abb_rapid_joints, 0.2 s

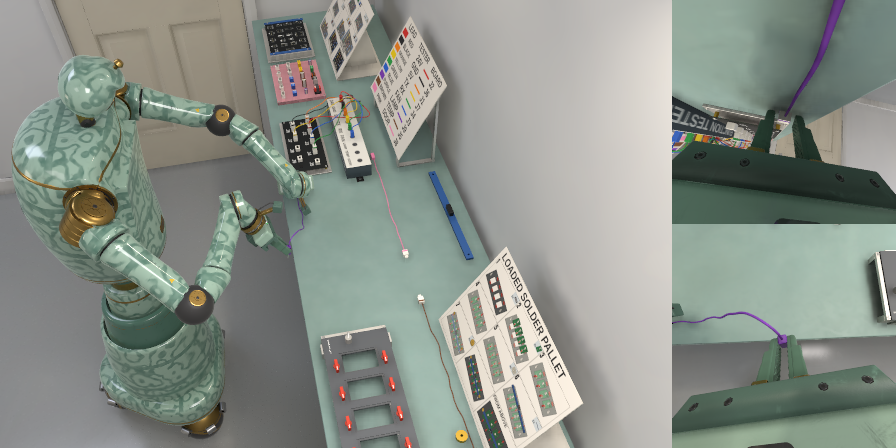R joints 61 38 -70 119 68 -112 93, 499 -153 120, 55 -4 -84, 19 -97 17, 11. L joints 81 -1 -123 43 111 -116 4, 549 211 16, -1 74 -67, -100 -2 -1, 26. Torso joints 344. Base. Camera 550 -1329 1448, 5 68 -73, 99 -13 -5
T_ROB_R: MoveAbsJ [60.7,37.9,-70.1,119.0,67.9,-111.9,93.1], vmax, fine, tool0;
T_ROB_R: g_MoveTo 11.0;
T_ROB_L: MoveAbsJ [81.4,-1.2,-122.6,43.3,111.1,-116.0,3.6], vmax, fine, tool0;
T_ROB_L: g_MoveTo 26.0;
Set_torso [344.4];
Set_base [0.0,0.0,0.0];

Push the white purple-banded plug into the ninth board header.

T_ROB_R: g_MoveTo 0.0;
T_ROB_L: MoveAbsJ [81.2,-1.4,-122.6,42.8,111.0,-115.9,3.3], vmax, fine, tool0;
T_ROB_L: g_MoveTo 0.0;
Set_base [0.0,-0.2,0.0];
